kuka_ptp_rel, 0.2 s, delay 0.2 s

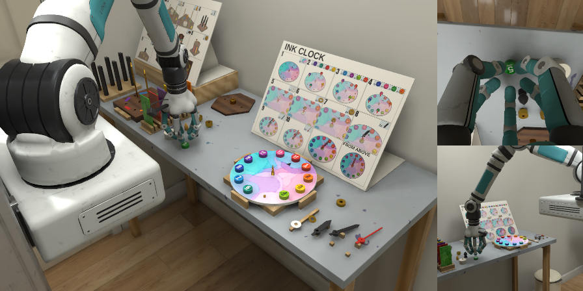R joints -41 56 91 0 32 0, 486 372 47, 0 -1 -100, 75 66 0, 30, tips 0 -23 147, 22 -7 146, 14 19 146, -13 18 147, -22 -7 147. Torso joints 812. Base. Camera -62 -584 721, 48 68 -55, 79 -61 -7

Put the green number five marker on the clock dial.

PTP_REL {A1 -0.10, A2 1.83, A3 -0.94, A4 -0.01, A5 -0.89, A6 0.11}
GRIP(30.5)
